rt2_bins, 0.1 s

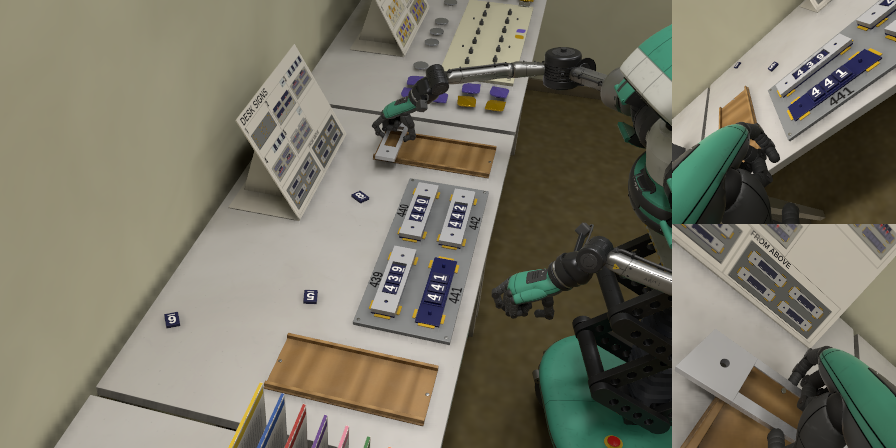R 668 -441 813, -1 -1 -100, 97 -24 0, 30, tips 15 15 110, 15 78 110, 6 44 69, -10 40 61, -21 40 55. L 434 320 891, 0 -1 -100, -97 24 0, 30, tips 16 -16 107, 16 -78 108, 6 -43 74, -10 -40 66, -21 -39 60. Base. Camera 755 1489 2023, 3 -79 -62, -100 -4 0

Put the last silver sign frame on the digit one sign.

0 125 145 131 128 128 128 212 128 128 128 128 128 128 128 128 128 128 128 128 128 128 127 128 128 128 128 128 128 176 128 128 128 128 128 128 128 128 128 128 128 128 128 128 128 128 128 128
